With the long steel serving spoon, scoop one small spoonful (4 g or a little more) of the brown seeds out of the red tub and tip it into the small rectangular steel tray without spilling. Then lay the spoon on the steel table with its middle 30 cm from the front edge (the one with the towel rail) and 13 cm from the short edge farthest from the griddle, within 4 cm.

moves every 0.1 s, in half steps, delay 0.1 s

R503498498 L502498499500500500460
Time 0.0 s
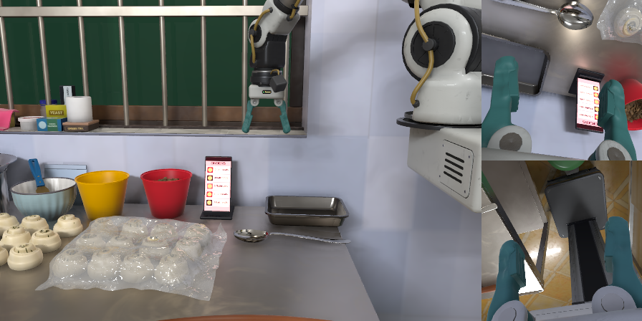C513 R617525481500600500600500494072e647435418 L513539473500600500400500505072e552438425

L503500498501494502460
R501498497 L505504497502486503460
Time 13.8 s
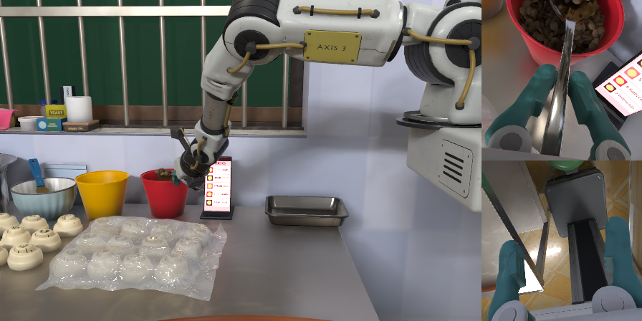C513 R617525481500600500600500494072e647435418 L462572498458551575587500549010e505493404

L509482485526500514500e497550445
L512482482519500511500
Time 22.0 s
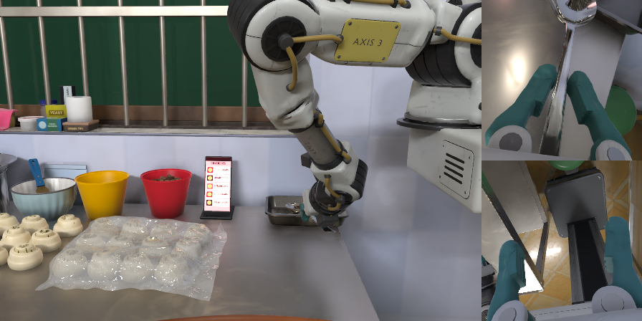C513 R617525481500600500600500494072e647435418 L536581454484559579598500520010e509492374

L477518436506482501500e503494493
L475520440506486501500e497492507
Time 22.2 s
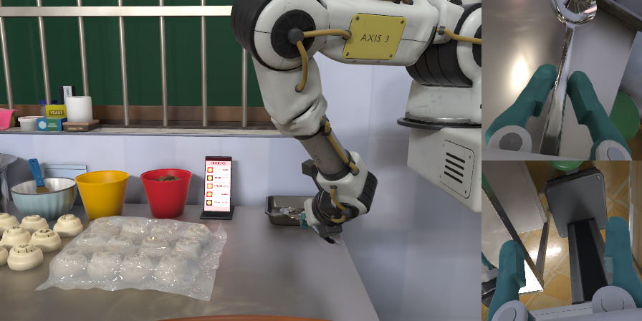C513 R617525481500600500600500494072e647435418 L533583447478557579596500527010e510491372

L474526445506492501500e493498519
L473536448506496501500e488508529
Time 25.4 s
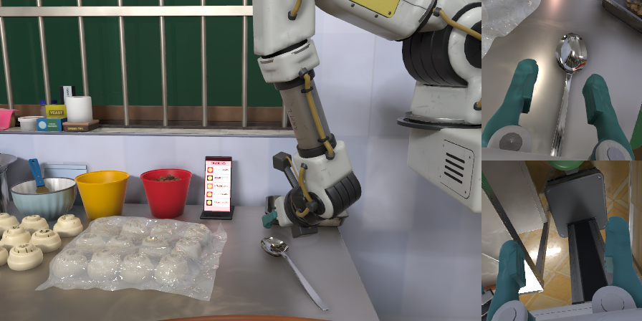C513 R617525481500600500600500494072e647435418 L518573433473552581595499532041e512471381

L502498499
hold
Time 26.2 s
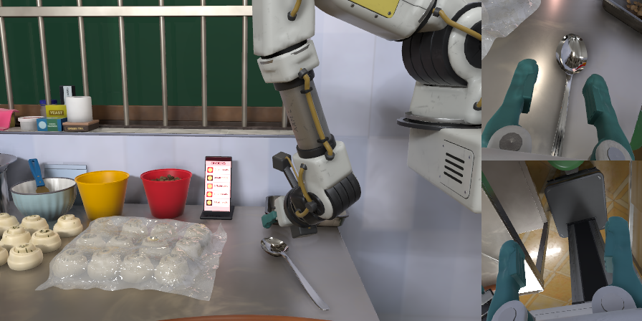C513 R617525481500600500600500494072e647435418 L518573433473552581595499532041e512471381

done
